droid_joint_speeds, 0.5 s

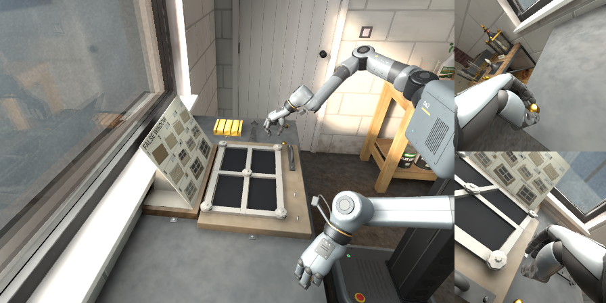R joints 80 79 -98 112 51 -42 71, 631 -255 66, 1 0 -100, 100 3 1, 25, tips 17 26 123, 25 67 124, 6 68 124, -13 40 67. L joints 87 96 -114 116 49 -59 107, 552 458 56, 0 0 -100, -64 -77 0, 18, tips 17 -28 124, 25 -63 125, 6 -61 125, -14 -43 56. Torso joints 672. Base. Camera 704 862 718, 12 -81 -57, -99 -13 -1

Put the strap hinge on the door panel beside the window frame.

[-0.04, -0.22, -0.08, -0.78, 0.56, 0.38, -0.66, 0.74, 0.000, 0.000, 0.000, 0.000, 0.000, 0.000, 0.000, 0.000, 0.000, 0.000, 0.000, 0.000, 0.00, 0.00, 0.00, 0.00, 0.00, 0.00, 0.00, 0.97, 0.000, 0.000, 0.000, 0.000, 0.000, 0.000, 0.000, 0.000, 0.000, 0.000, 0.000, 0.000, 0.001, 0.000, 0.000, 0.000]
